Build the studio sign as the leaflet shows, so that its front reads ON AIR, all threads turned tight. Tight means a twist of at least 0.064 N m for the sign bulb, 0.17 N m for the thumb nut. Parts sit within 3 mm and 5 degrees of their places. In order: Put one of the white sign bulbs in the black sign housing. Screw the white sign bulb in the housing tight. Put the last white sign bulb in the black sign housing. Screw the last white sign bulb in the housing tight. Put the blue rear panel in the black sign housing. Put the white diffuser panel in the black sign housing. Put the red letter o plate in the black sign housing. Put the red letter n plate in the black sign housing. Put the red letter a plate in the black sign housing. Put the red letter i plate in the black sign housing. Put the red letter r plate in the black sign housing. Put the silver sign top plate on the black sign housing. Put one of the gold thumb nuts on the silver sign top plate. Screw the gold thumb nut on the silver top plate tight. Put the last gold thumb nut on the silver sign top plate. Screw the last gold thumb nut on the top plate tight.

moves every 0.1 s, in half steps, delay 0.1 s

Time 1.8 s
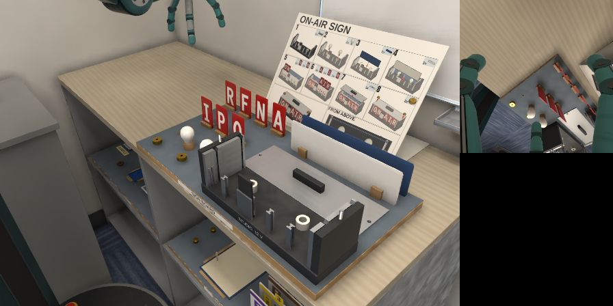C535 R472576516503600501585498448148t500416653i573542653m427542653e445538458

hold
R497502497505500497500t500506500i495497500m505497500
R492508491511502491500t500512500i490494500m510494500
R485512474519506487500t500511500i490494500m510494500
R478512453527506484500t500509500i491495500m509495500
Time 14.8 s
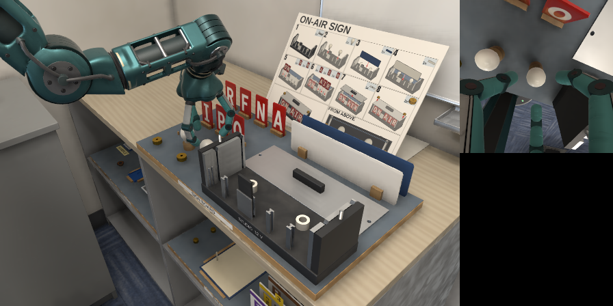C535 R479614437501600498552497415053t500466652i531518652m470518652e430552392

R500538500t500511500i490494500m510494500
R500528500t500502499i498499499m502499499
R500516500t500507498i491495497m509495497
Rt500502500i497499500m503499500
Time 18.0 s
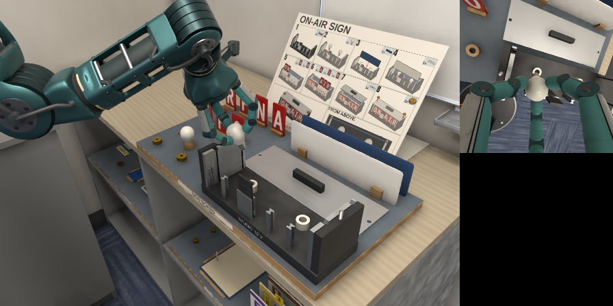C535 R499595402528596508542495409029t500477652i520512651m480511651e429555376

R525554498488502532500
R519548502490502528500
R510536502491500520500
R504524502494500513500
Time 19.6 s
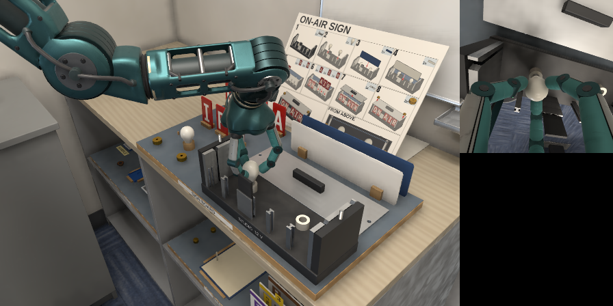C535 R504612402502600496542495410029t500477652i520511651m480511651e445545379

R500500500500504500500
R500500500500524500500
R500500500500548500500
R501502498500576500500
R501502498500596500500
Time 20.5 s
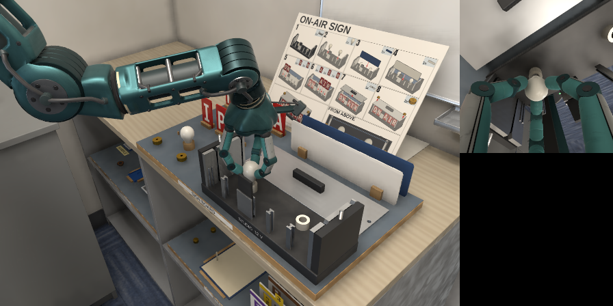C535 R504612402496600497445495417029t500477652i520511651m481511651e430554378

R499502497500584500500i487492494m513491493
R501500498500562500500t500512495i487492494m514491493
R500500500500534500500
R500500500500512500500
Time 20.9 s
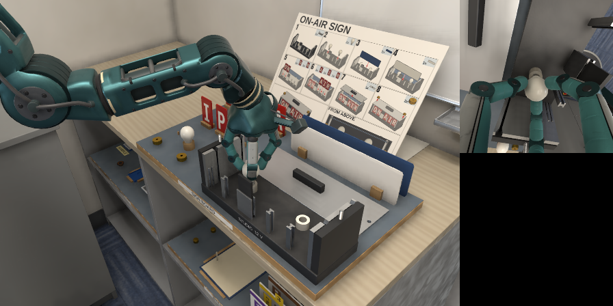C535 R504612402495600499409495459028t500477651i519511651m481511651e426556380

hold
hold
R500500500498498499500t500509496i490494495m510493495
R498500499500492500500t500503499i497498499m504498499
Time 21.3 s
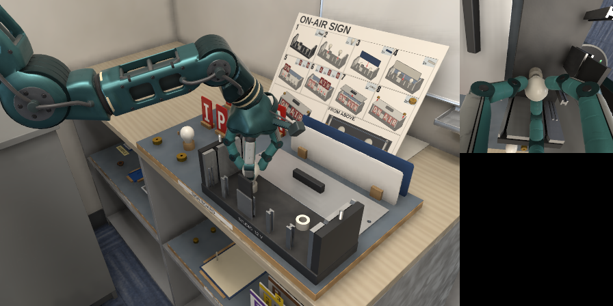C535 R504612402495600499408495461028t500477651i520511651m481511651e426556380

R501498498502472501500t500499500i501500500m499500500
R501496498502448501500t500499500m499501500
R500494500503422503500t500498500i502501500m499501500
R499494502503402503500t500498500i502501500m498501500
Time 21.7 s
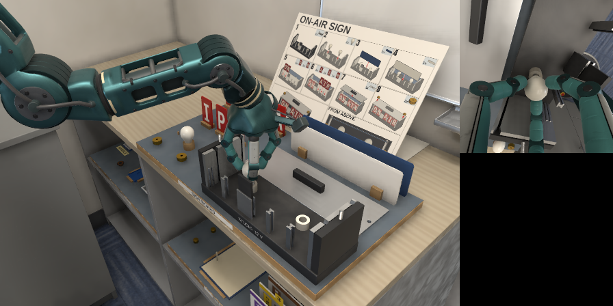C535 R504612401495600499418495443032t500476652i520512651m479512652e427555379

R501498503503392503500
R502500501503388503500t500498500i502501500m498501500
R502500501503388503500t500498500i502501500m498501500
R502498501501390503500i502501501m498501501
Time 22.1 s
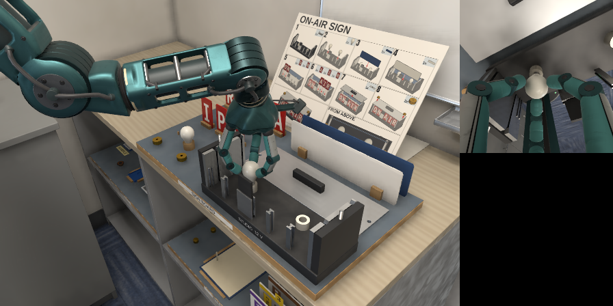C535 R503611402494600496482495402036t500473652i522513651m477513652e438550378

R501498503500390500500t500499500i502501501m498501501
R499500502500390500500
R499502502500390500500t500499500
R499504502500390500500
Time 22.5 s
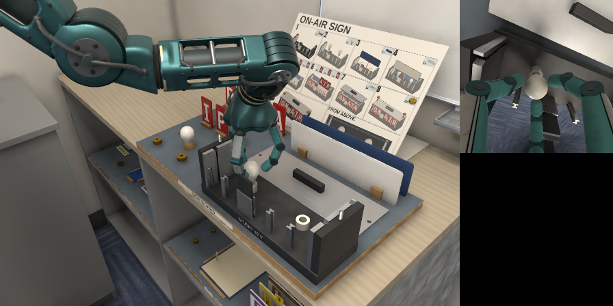C535 R504611402499600493568495427040t500472652i524514652m475514652e454537383

R500504500500390500500
R500504500500390500500
R497502501500390500500
R497502501500390500500
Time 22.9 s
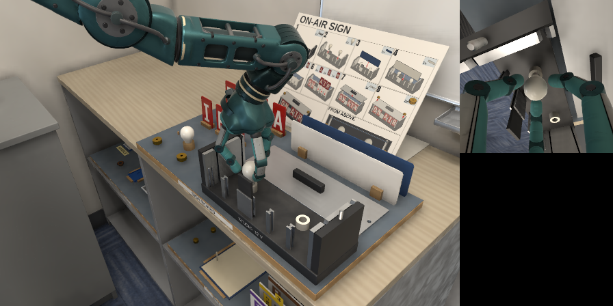C535 R504612402505600495600495500041t500471652i525514652m475514652e459529390

R497500501498390499500
R500498500498394499500
R498500499498410499500
R498500499498434499500
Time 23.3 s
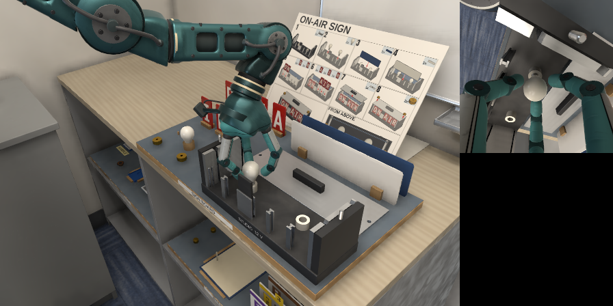C535 R504612402508600499570495571041t500471652i525514652m475514652e451537393

R498500499500464500500
R500500500500488500500
hold
hold
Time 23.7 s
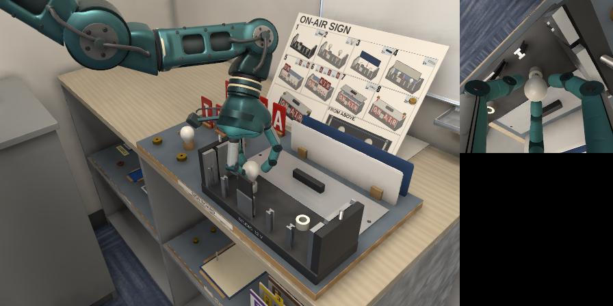C535 R503612402508600501551495586041t500471652i525514652m475514652e448540393

Rt500504500i496498500m504498500
R500500500500502500500
R500500500500506500500m504497500
R500500500500510500500t500504500i497498500m504498500
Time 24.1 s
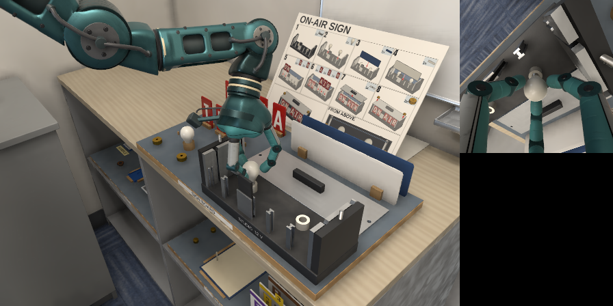C535 R504612402508600501552495585034t500474652i522513652m478513653e448540393

R500500500500528500500t500502499i497498499m503498498
R502502501500552500500t500505498i493496497m508496496
R502502501500580500500t500508496i489494494m511493494
R502500501502600501500t500510496i488493494m512493494
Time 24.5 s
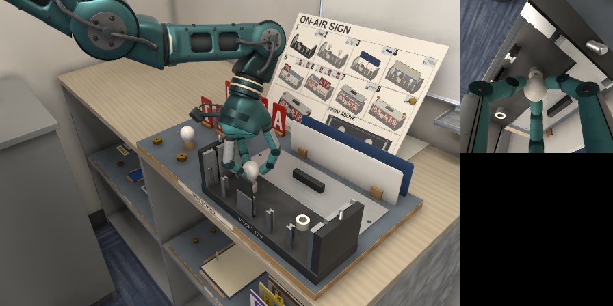C535 R504613402508600498580495559030t500475652i520511651m480511652e454534393

R502500501502610501500t500511496i487493494m513492494
R502498501502612501500t500512495i486492493m515491492
R500498500502610501500i485491493m516491492
R502500501500610500500t500512495
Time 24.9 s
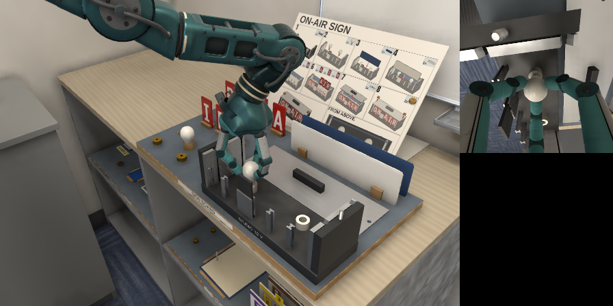C535 R504613402505600494600495491029t500476651i519511651m480511651e460529390

R502500501500610500500
R500500500502610501500
R500500500502612501500
R500500500502610501500
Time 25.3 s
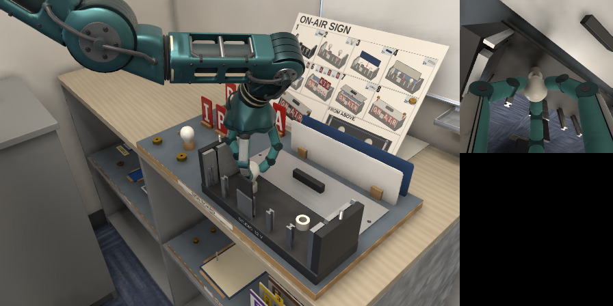C535 R504613402497600493552495415029t500476651i519511651m480511651e451540381

R500500500501610498500
R500500500501610498500
R499500502500610500500
R499500502500610500500
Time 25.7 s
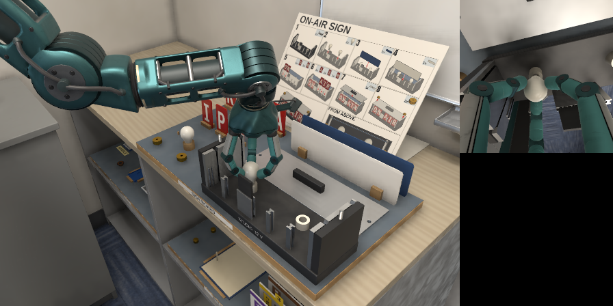C535 R504613401493600497473495404029t500476651i519511651m480511651e438550378

R499500502500610500500
R499500502501608498500
R499500502501590498500
R501498503501566498500
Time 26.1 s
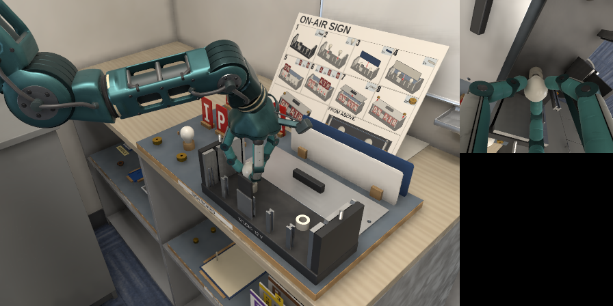C535 R504613401493600504414496449029t500476651i519511652m481511651e428555378

R501500503498536499500
Ri485491492m515491493
hold
R501498503500500500500
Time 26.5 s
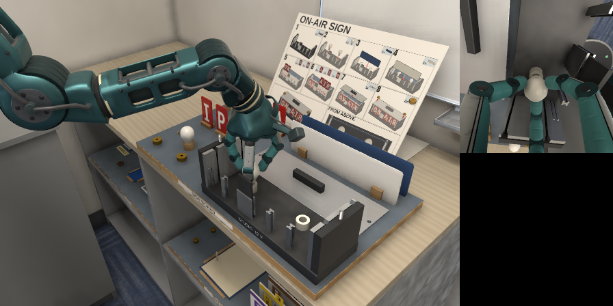C535 R504613401494600505407496464029t500476651i519511652m481511651e426556379

hold
hold
R501500503497498501500t500509496i488493494m511493495
R501498503497492501500t500503499i496497499m504498499
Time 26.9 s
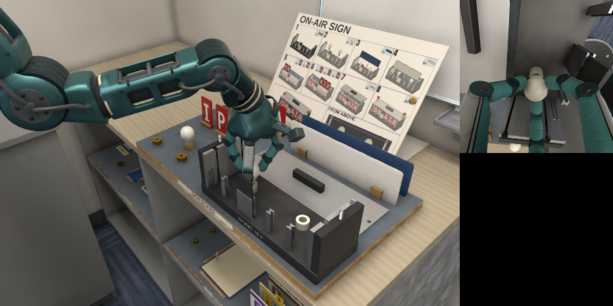C535 R504613401494600505407496464029t500476651i519511652m481511651e426556379

R501496503500470500500t500499500i501500500m499500500
R501494503499446502500m499501500
R502496501497420501500t500498500i500500499m498501500
R500498500497400501500t500497500i501500499m498501500
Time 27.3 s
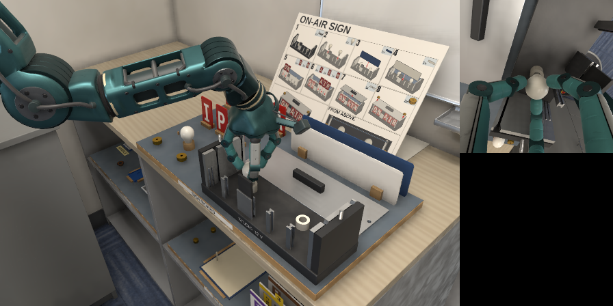C535 R504612402493600501426495433032t500475651i522512652m480512652e430554378

R500498500499392502500t500498500m498501500
R502500501500390500500
R502500501500390500500i502501500m498501500
R500500500500390500500t500499501i502501501m497501501
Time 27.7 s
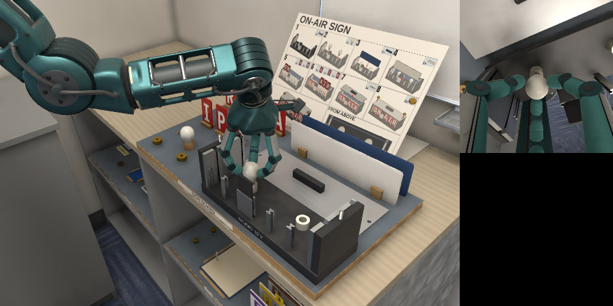C535 R504612402494600495498494400036t500473652i523513652m478513652e442548379

R499498502500390500500i502501501
R499500502500392500500t500498501
R500502500499392502500i501501500m499501500
R500504500499390502500
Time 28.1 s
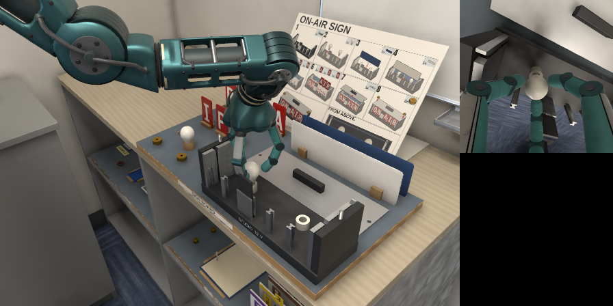C535 R504612402500600492572494431040t500471653i524514652m476514653e453537383

R499504502500390500500
R499506502500394500500
R497504501500412500500
R497500501500434500500
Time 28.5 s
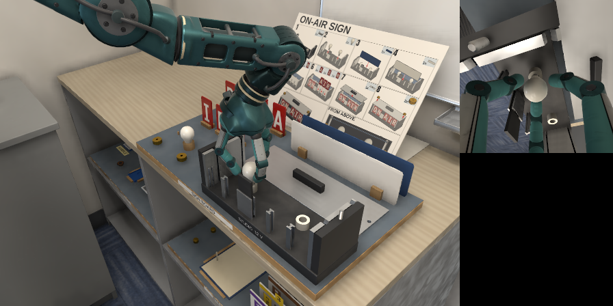C535 R504613402506600494600494499041t500471653i525514652m475514652e459529389

R497500501500464500500
hold
hold
Rt500503500i498499500m502499500
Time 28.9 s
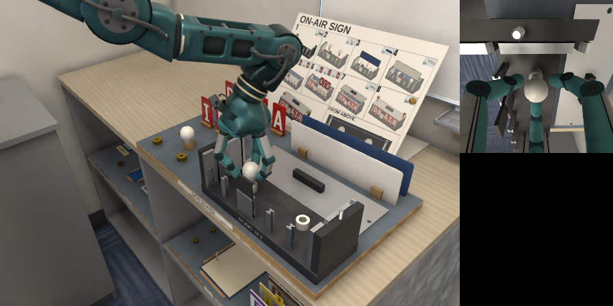C535 R503613402506600495599494515041t500471653i525514652m475514652e458530391

R502500501500504500500t500505500i496498500m504498500
R500498500500506500500t500505500
R500498500500510500500t500505500i496498500m504498500
R500500500500528500500t500503499i497499499m503498499
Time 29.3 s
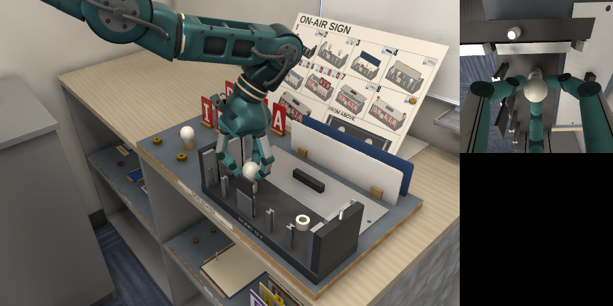C535 R503613402506600495599495510033t500476653i521512652m478513653e459530390

R502500501500552500500t500506497i493496497m508495496
R502500501500578500500t500507496i491495496m510494495
R502500501500598500500t500508497i491495496m511494495
R503500499500606500500t500510496i489494495m513493494
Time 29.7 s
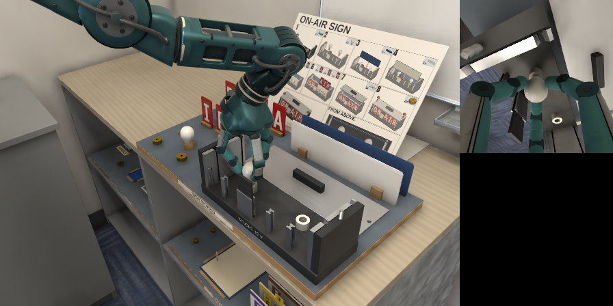C535 R504613402502600492590494458030t500477652i519511651m479512652e458532386

R501500498502608501500t500512495i487493494m515491493
R501500498503608499500t500513495i486492493m517490492
R500500500501608498500
R500500500500608500500
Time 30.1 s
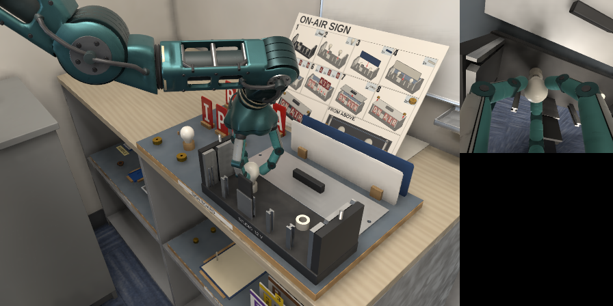C535 R504613402496600493531494405029t500478652i519511651m480512652e447543380

R500500500500610500500
R500500500500610500500
R498500499500608500500t500511495m515491492
R498500499501608498500
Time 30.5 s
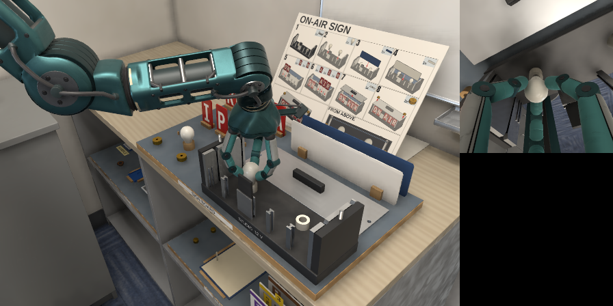C535 R504613402491600498452494412029t500478652i519511651m480512652e435552378

R497500501501606498500i487493494m515491493
R497498501500588500500
R499498502500564500500
R499500502498536499500
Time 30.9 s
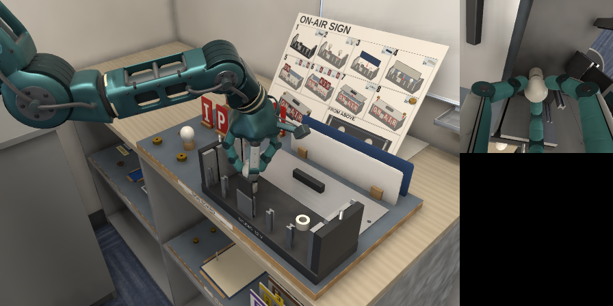C535 R504613401492600504409495459029t500477652i519511651m480512652e427555379

hold
hold
hold
Rt500506498i493496497m508495497
R501498503500492500500t500499500i499500500m501500500
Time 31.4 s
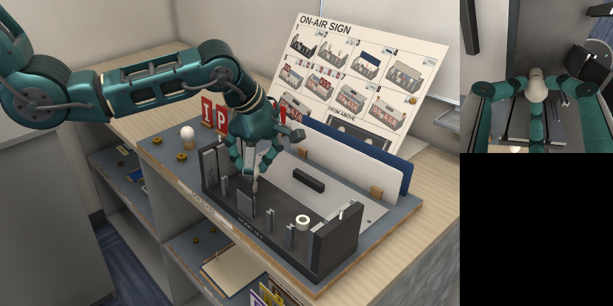C535 R504613401493600504407495465029t500477652i520511652m480512652e427556379

R500496504500470500500i501500500m499500500
R499492502497446501500t500498500i501501500m499501500
R499492502497420501500t500498500i501500499m498501500
R499494502499400502500t500497500i501501499m497502500
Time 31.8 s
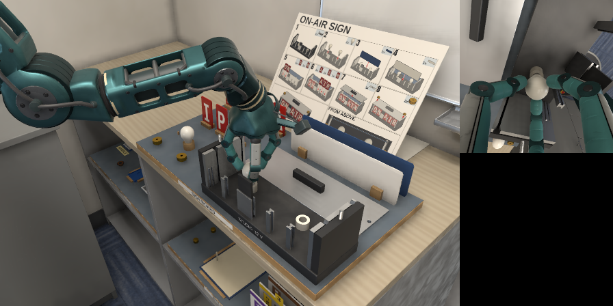C535 R504612402492600501426495433034t500475652i522513652m478512652e430554378

R500496500500392500500i502501500
R501498498500390500500t500498500
R500500500500390500500
R502498501502390501500t500499500i501501500m499501500
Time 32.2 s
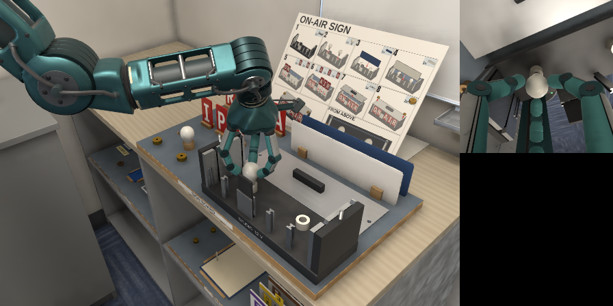C535 R504612402494600494498494400038t500472652i523514652m476514652e441548379

R501498503499390502500t500499500
R500500500500392500500
R500502500500392500500t500499500
R499504502500390500500
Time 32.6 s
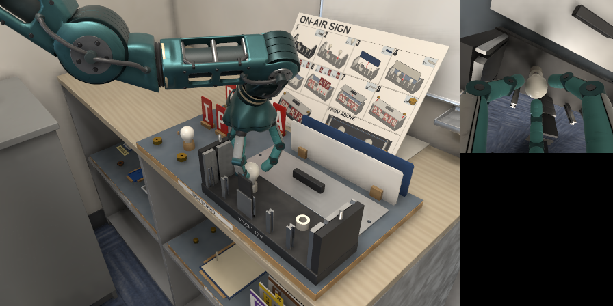C535 R504612402500600492572494430040t500471652i524514652m475514652e453538383

R499504502500390500500i501501500
R497506501499394502500
R497504501499412502500
R499500502500434500500
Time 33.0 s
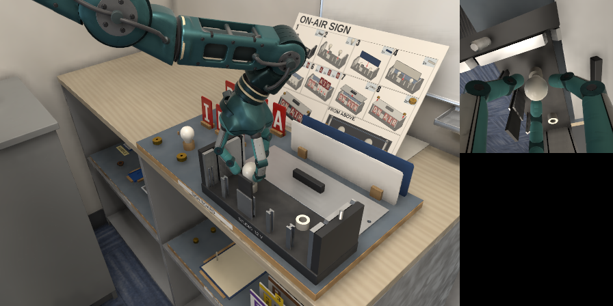C535 R504613402505600494600495499041t500471652i525515652m475514652e459529390

R500498500500464500500
R500500500500488500500
R500500500
hold
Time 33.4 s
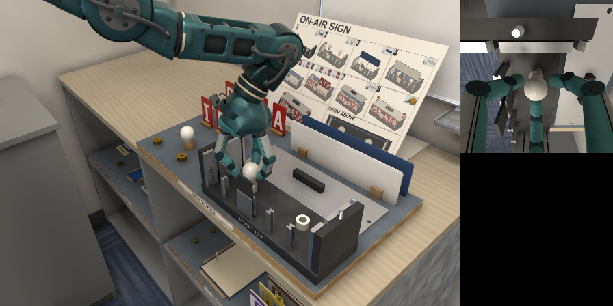C535 R504613402506600495599495515041t500471652i525515652m475514652e459529391

hold
R500500500500502500500t500503500i499499500m502499500
R500500500500504500500t500505500i497498500m503498500
R502498501500506500500
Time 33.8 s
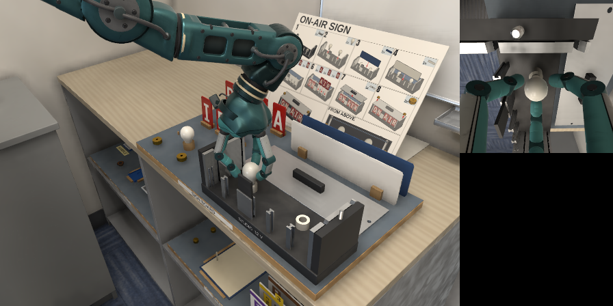C535 R504613402506600495599495514038t500473652i524514652m476514652e459529391

R502498501500510500500t500505500i497498500m503498500
R500500500500528500500t500501500i497498501m504498501
R500502500500552500500t500500499i497498501
R502502501500578500500t500503499i499499499m502499499
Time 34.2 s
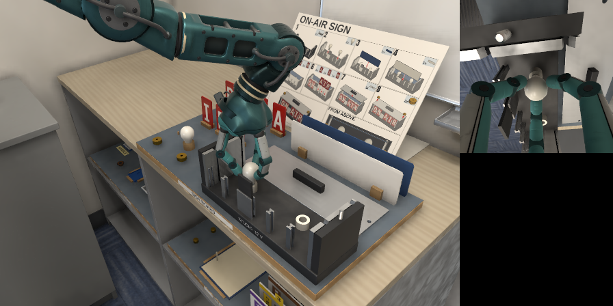C535 R504613402505600493600495492032t500475653i521512653m479512653e460529389

R502502501500598500500t500509497i493496496m507496496
R500502500501606498500t500513496i488493494m513492493
R500500500501608498500t500514494i487492493m516491491
R501500498500608500500
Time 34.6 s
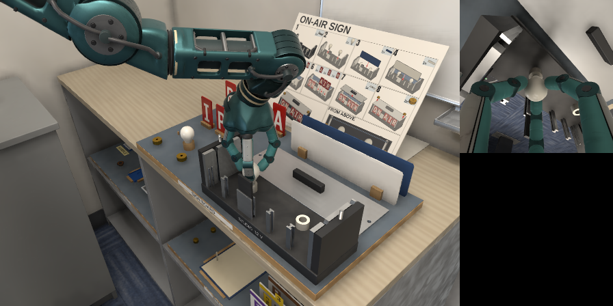C535 R504613402499600492566494425028t500477652i519511651m480512652e453538383

R501500498502608501500i488493494m515491492
R501500498500610500500
R500500500500610500500
R498500499500608500500
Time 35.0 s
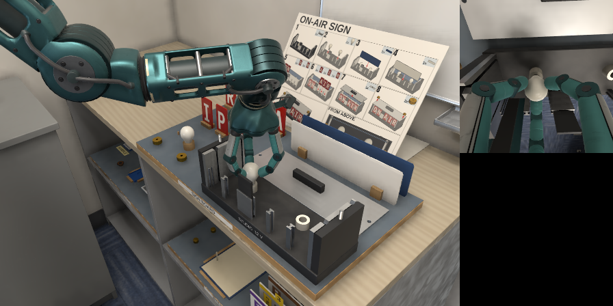C535 R504613402493600495491494401028t500478652i519511651m480511652e441548378

R498502499501608498500
R498502499500608500500
R497500501500604500500
R497500501498588499500
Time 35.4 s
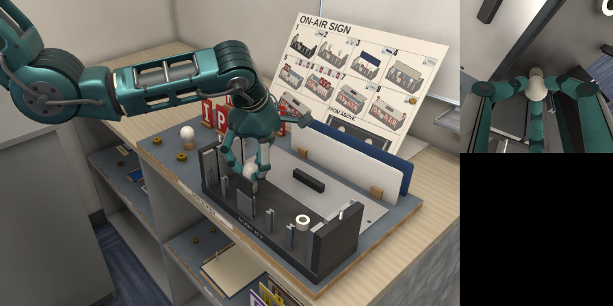C535 R504613401492600502422495437028t500478652i519511651m480511652e430554378

R499500502498566499500
R499500502500536500500
R499502502500512500500
Rt500513495i487492494m515491492
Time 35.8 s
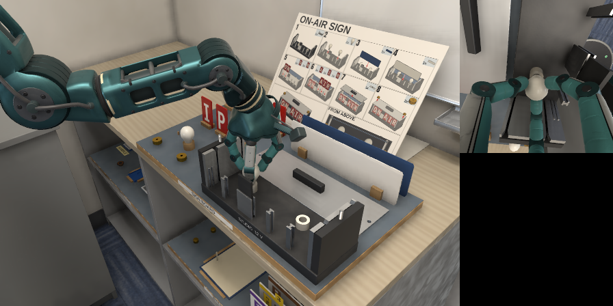C535 R504613401494600505407496464027t500478651i519511651m481511651e427556379

hold
Rt500509496i490494495m512493494
R499502502497496501500t500503499i496498499m504497499
R499500502497492501500t500499500i501500500m499500500
R499498502499472502500t500499500m499501500
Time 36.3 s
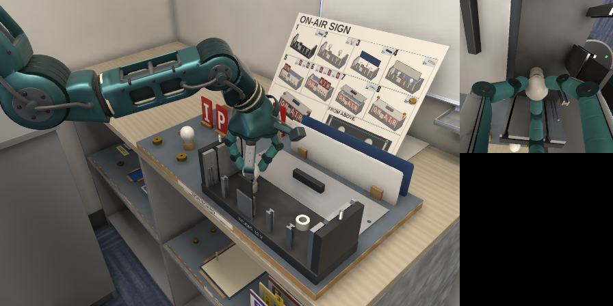C535 R504613402494600504407496462029t500478652i520512652m480511652e427556379

R499498502499448502500t500498500i501501500m498501500
R500496500499420502500t500497500i501501500m498501500
R500494500499400502500i502501500m497501500
R502494501500392500500
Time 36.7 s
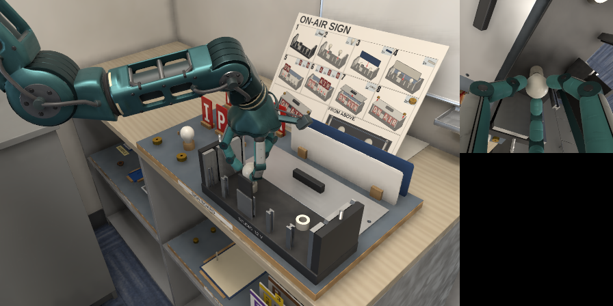C535 R504612402492600499441494420034t500475652i522513652m478513652e433553378

R502498501500390500500t500498500m498501500
R500500500500390500500t500497500i502501500m498501500
R500500500500390500500
R499500502500390500500m498501501
